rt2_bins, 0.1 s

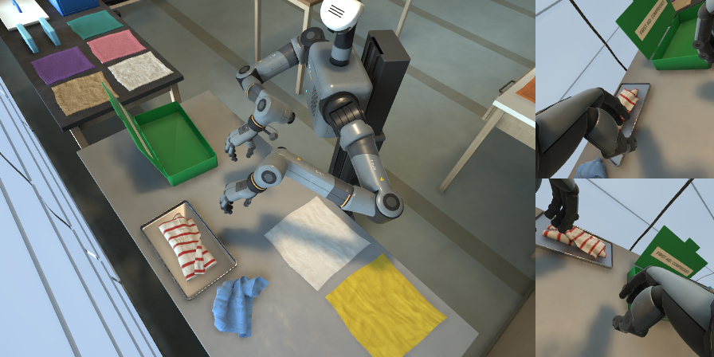R 411 172 169, -1 0 -100, 100 9 -1, 33, tips 17 22 124, 26 71 125, 6 72 125, -15 72 121. L 435 381 173, 0 0 -100, -100 9 0, 33, tips 17 -22 123, 26 -71 124, 6 -71 125, -15 -72 121. Base. Camera 430 989 1106, -9 -60 -80, -99 11 3

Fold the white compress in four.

0 128 128 128 128 128 128 167 128 128 128 128 128 128 128 128 128 128 128 128 128 128 128 128 128 128 168 128 128 128 128 128 128 128 128 128 128 128 128 128 128 137
